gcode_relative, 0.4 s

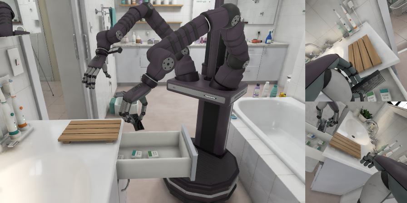R 657 -279 254, 0 0 -100, 89 45 0, 114, tips 15 -48 120, 21 134 123, 4 134 123, -13 134 119, -31 134 100. L 740 68 207, -2 0 -100, -84 53 2, 21, tips 15 -25 139, 21 -60 140, 4 -62 140, -13 -58 136, -28 -60 121. Camera 1197 576 564, -68 -62 -39, -67 74 0

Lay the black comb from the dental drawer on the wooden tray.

T1 G91 G1 X-0.2 Y-0.6 Z0.0
T2 G91 G1 X54.8 Y-61.4 Z-3.1 A0.0 B-0.1 C15.4 S6.5
